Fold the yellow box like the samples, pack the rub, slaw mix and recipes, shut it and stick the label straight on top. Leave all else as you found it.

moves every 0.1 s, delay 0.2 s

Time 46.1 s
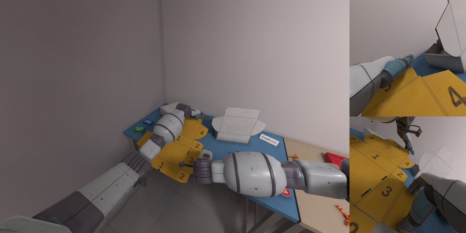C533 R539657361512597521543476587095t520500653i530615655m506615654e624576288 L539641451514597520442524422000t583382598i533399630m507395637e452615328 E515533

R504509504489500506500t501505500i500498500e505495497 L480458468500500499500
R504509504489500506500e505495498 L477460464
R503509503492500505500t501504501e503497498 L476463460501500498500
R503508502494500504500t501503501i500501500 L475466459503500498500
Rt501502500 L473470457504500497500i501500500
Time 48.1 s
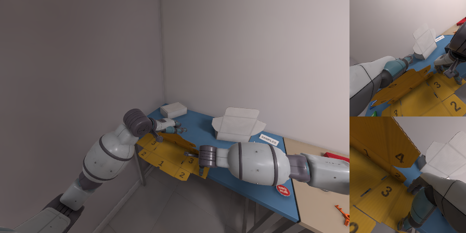C533 R540658363500600501544499590095t521500653i530614655m506615654e627573287 L489613370511598516441520421000t583382598i533400629m507395637e390634293 E515533

L499546500497500502500i500499501
Rt501504501i500499500 L499535499
Rt501503501 L498524499
Ri500500499 L499521498499500500500m500500501
Rt501503500 L499515499
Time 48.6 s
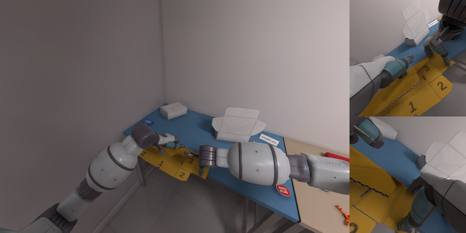C533 R540658363500600501545499590095t521499653i530615655m506614654e627573286 L487636367503600504440505420000t583382598i533400630m507395637e388637284 E515533

Rt501504500
Rt501503500
hold
Rt501502501i500500501
Rt501502500 L500495502
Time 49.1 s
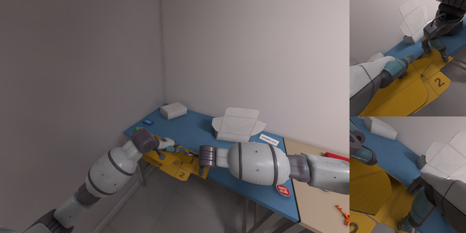C533 R540658363500600501545499590095t521499653i530615654m506615654e627573286 L487642366503600504440505420000t583382598i533400630m507395637e387638281 E515533

L501475504m500499501e507496515
L503455506501500500500
Ri500501500 L503444506503500498500
Rt501502501 L503445505505500496500
L505447509509500493500
